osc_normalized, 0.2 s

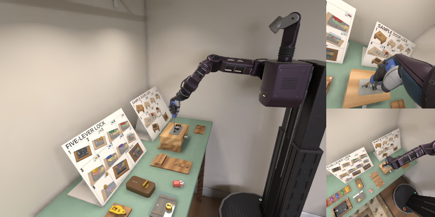R 592 32 237, 6 9 -99, 74 -67 -2, 20, tips 11 20 104, 20 53 105, 5 53 105, -8 36 47, -18 35 43. Base. Camera 479 1021 652, 16 -92 -37, -99 -17 -2

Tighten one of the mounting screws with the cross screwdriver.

[0.010, -0.001, 0.013, 0.005, -0.007, 0.464, 0.86, 0.000, 0.000, 0.000, 0.000, 0.000, 0.000, 0.000, 0.000, 0.000, 0.000, 0.000, 0.000, 0.000, 0.000, 0.000, 0.000, 0.000, 0.000]
